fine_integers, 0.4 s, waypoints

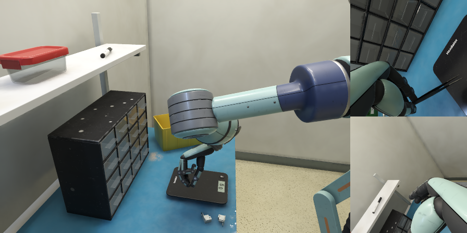R 400 84 702, 25 89 -39, 90 -36 -24, 96, tips 15 -12 123, 21 106 124, 4 106 125, -13 107 122. L 394 392 109, -40 39 -83, -69 -72 0, 0, tips 15 -40 125, 24 -54 126, 6 -55 125, -10 -40 63. Camera -94 768 638, 76 -49 -43, -54 -84 0
39951,8398,70204,-18407,-10500,-9989,9600,1493,-1201,12307,2112,10563,12425,394,10631,12533,-1256,10666,12163,39411,39212,10947,-26101,10474,7961,0,1468,-3995,12464,2411,-5448,12596,589,-5520,12527,-992,-4029,6331

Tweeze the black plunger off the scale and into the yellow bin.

39920,8441,70211,-18397,-10509,-9990,9600,1492,-1200,12307,2112,10562,12425,393,10631,12533,-1256,10666,12164,40156,38743,7675,-26386,9721,8282,14,1468,-4295,12364,2362,-5209,12528,579,-5376,12461,-993,-4079,6276
